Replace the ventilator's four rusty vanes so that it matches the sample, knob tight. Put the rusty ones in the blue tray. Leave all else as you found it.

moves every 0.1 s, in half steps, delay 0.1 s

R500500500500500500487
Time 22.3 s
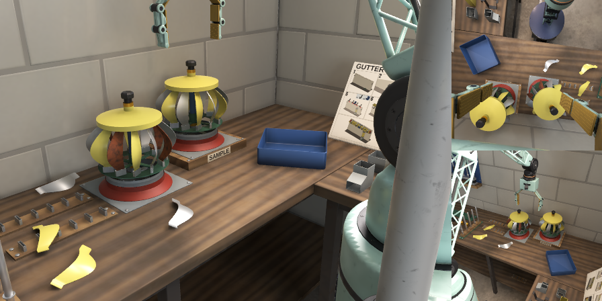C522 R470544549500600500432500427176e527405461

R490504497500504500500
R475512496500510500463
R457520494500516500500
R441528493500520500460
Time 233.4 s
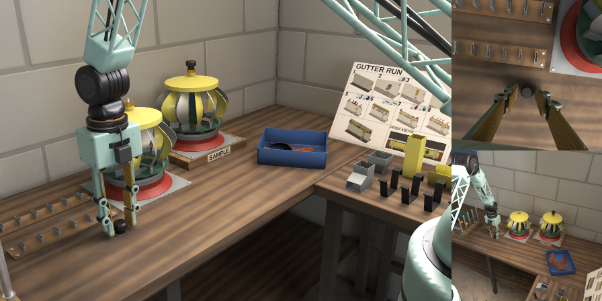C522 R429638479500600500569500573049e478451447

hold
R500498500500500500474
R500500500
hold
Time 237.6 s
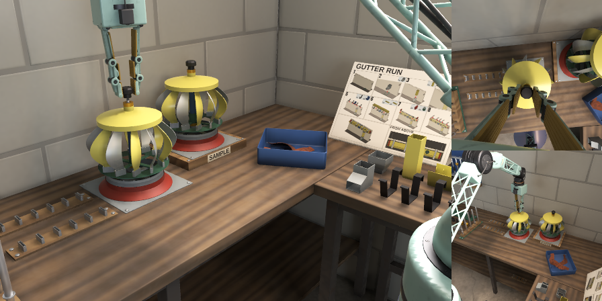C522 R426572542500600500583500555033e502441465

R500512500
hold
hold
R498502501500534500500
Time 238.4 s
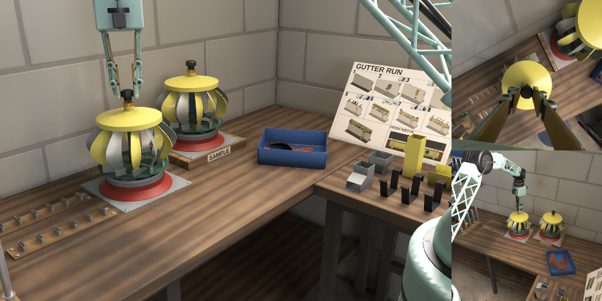C522 R426573542500600500599500513033e502442465

R498502501500582500500
R498502501500582500500
R500502500500584500500
R498502501500584500500
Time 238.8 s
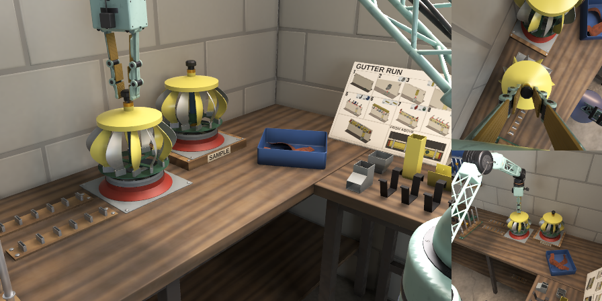C522 R426573542500600500589500455033e502442465

R500502500500584500500
R498502501500582500500
R500502500500582500500
R500502500500582500500
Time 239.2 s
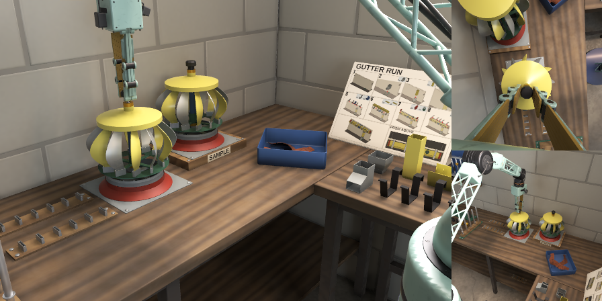C522 R426573542500600500548500412033e502442465

R500502500500582500500
R500502500500584500500
R500502500500584500500
R500502500500582500500
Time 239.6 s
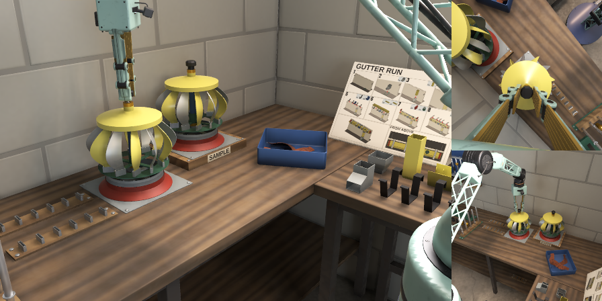C522 R426573542500600500488500401033e502442465

R500502500500582500500
R500502500500582500500
R500502500500582500500
R500502500500582500500
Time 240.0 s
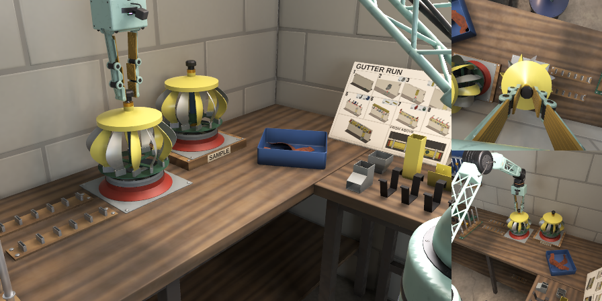C522 R426573542500600500435500424033e502442465

R500502500500584500500
R500502500500584500500
R500502500500582500500
R500502500500582500500
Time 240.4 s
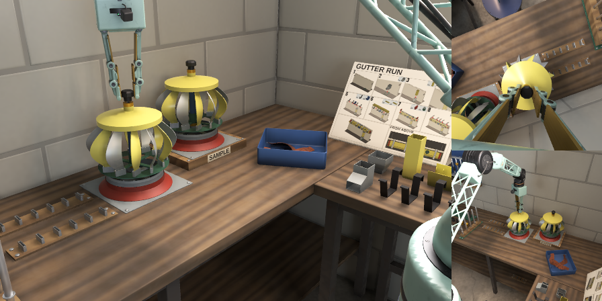C522 R426573542500600500403500475033e502442465

R500502500500582500500
R500502500500582500500
R500502500500582500500
R500502500500582500500
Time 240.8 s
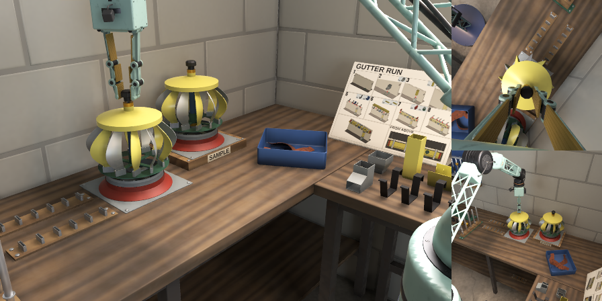C522 R426574542500600500406500534033e502442465

R500502500500582500500
R498502501500584500500
R498502501500584500500
R498502501500584500500
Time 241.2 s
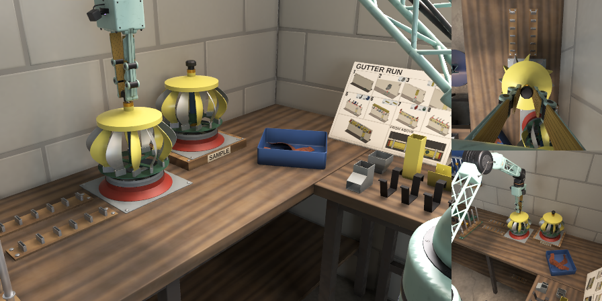C522 R426574542500600500442500582033e502442465

R498502501500582500500
R498502501500582500500
R498502501500582500500
R498502501500582500500
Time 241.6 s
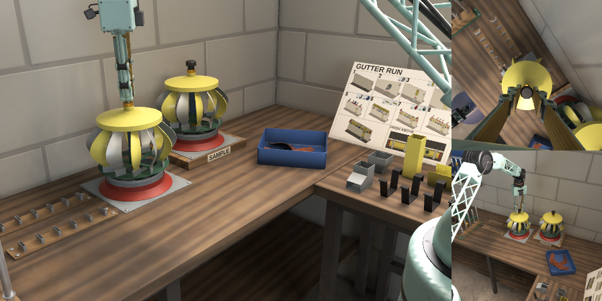C522 R426574542500600500499500600033e502442465

R498502501500582500500
R498502501500578500500
R498502501500552500500
R498502501500522500500
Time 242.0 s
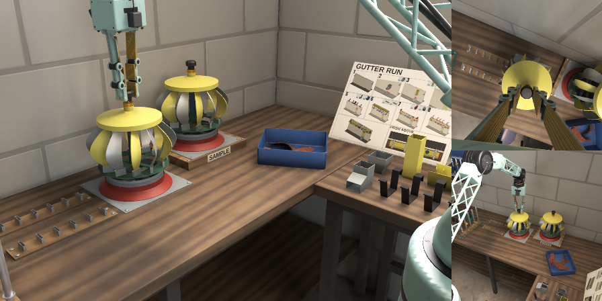C522 R426574542500600500553500585033e502442465

hold
hold
R498502501500498500510
R498502501500498500509
